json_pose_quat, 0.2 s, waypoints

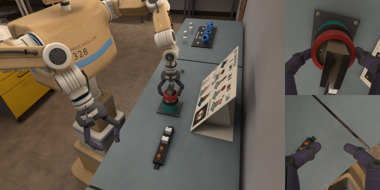R 452 -331 254, 41 -4 -91, -59 -77 -23, 39, tips 0 -28 146, 0 28 147. L 447 142 104, 0 1 -100, 90 43 0, 67, tips 0 44 146, 0 -40 146. Base. Camera 788 -593 780, -44 63 -64, 85 52 -7
{"right": {"position": [0.452, -0.331, 0.254], "rotation": [0.050, -0.919, 0.333, -0.205], "gripper": 0.039, "thumb": [0.000, -0.028, 0.146], "index": [0.000, 0.028, 0.147]}, "left": {"position": [0.447, 0.142, 0.104], "rotation": [0.004, -0.535, -0.845, -0.002], "gripper": 0.067, "thumb": [0.000, 0.044, 0.146], "index": [0.000, -0.040, 0.146]}, "base": [0.000, 0.000, 0.000]}

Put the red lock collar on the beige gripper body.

{"right": {"position": [0.453, -0.330, 0.255], "rotation": [0.051, -0.918, 0.333, -0.209]}, "left": {"position": [0.447, 0.143, 0.102], "rotation": [0.003, -0.871, -0.492, -0.003], "gripper": 0.053, "thumb": [0.000, 0.035, 0.146], "index": [0.000, -0.027, 0.145]}, "base": [0.000, 0.000, 0.001]}
